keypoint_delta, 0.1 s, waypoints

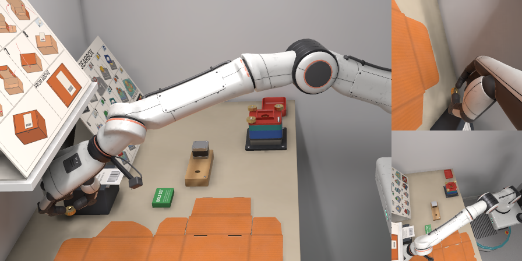R -370 815 1284, -22 87 45, -92 -3 -40, 6, tips 24 46 154, 25 84 157, 9 62 94, -14 58 84, -30 57 76. Base. Camera 1677, -4 44 90, 100 9 0

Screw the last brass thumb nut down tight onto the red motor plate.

R508468509495498499507499505t500504499i501496498m500501498r500501499l500500499
